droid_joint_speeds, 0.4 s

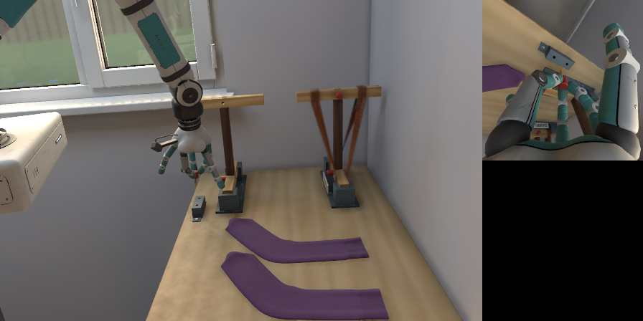R joints -40 44 109 33 21 -45, 439 381 139, 0 25 -97, 59 78 20, 12, tips 0 -12 146, 91 -29 145, 8 12 146, -9 12 146, -97 -31 142. Torso joints 869. Base. Camera 368 -691 563, 18 92 -35, 97 -22 -8

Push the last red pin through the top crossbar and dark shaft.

[0.22, -0.06, -0.03, 0.63, 0.35, 0.40, 1.00, 0.000, 0.000, 0.000, 0.000, 0.000, 0.000, 0.000, 0.000, 0.000, 0.000, 0.000, 0.000, 0.000, 0.000, 0.000, 0.000, 0.000, 0.000, 0.000]
